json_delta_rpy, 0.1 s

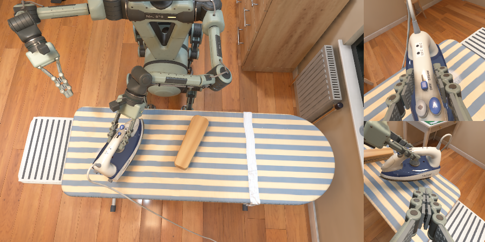R 564 -280 1120, 67 47 -57, 57 -82 0, 0. L 705 -113 1044, 70 -36 -61, -46 -89 -1, 35. Camera 946 107 1945, -34 0 -94, -4 100 1

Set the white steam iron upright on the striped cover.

{"left": {"position": {"x": -3.3, "y": -16.5, "z": -11.4}, "rotation": {"roll": -0.1, "pitch": 0.1, "yaw": -1.2}, "grip": 0.00}}
